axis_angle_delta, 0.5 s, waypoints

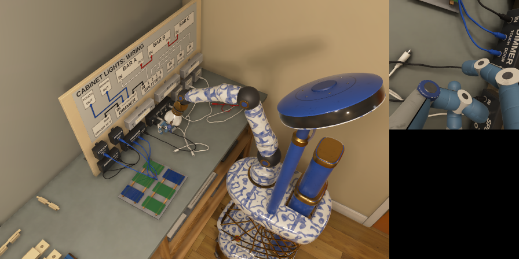R 578 141 134, 29 35 -89, 95 -21 22, 29, tips 0 28 103, 17 10 146, -17 10 146. Base. Camera -148 904 1360, 38 -53 -76, -82 -57 0

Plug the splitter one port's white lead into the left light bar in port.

position: -0.7 1.5 -0.4; rotation: 0.37 0.39 -0.84 40.8; gripper: 2.8; index: 0.0 0.1 0.0; middle: 0.0 0.1 0.0
base: 0.0 0.0 0.0
